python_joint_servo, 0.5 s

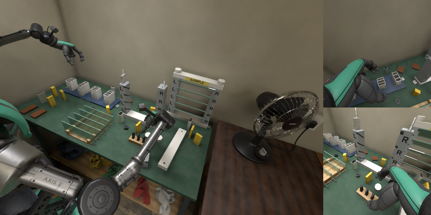R joints 42 54 -29 85 95 -70 -11, 534 -266 155, -23 40 -88, 87 49 -1, 69, tips 15 5 124, 23 88 126, 6 89 125, -10 40 66, -22 39 59. L joints 48 79 -26 117 73 -66 63, 518 300 319, 15 -42 -89, -94 -34 0, 65, tips 15 -6 124, 24 -86 125, 6 -87 125, -10 -41 66, -22 -39 59. Torso joints 253. Base. Camera 121 -642 721, 65 45 -62, 63 -77 10
right.servo_j([0.736, 0.946, -0.501, 1.479, 1.654, -1.214, -0.198])
right.gripper.move(0.069)
right.move_thumb(0.015, 0.005, 0.124)
right.move_index(0.023, 0.088, 0.126)
right.move_middle(0.006, 0.089, 0.125)
right.move_ring(-0.010, 0.040, 0.066)
right.move_little(-0.022, 0.039, 0.059)
left.servo_j([0.834, 1.383, -0.453, 2.044, 1.276, -1.159, 1.096])
left.gripper.move(0.065)
left.move_thumb(0.015, -0.006, 0.124)
left.move_index(0.024, -0.086, 0.125)
left.move_middle(0.006, -0.087, 0.125)
left.move_ring(-0.010, -0.041, 0.066)
left.move_little(-0.022, -0.039, 0.059)
torso.move(0.253)
base.move(0.000, 0.000, 0.000)

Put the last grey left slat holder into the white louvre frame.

right.servo_j([0.553, 1.046, -0.386, 1.316, 1.832, -1.292, -0.578])
right.gripper.move(0.068)
right.move_ring(-0.010, 0.040, 0.065)
right.move_little(-0.021, 0.039, 0.059)
left.servo_j([0.835, 1.382, -0.454, 2.044, 1.275, -1.159, 1.096])
left.gripper.move(0.066)
left.move_index(0.024, -0.087, 0.125)
left.move_middle(0.006, -0.088, 0.125)
left.move_little(-0.021, -0.039, 0.059)
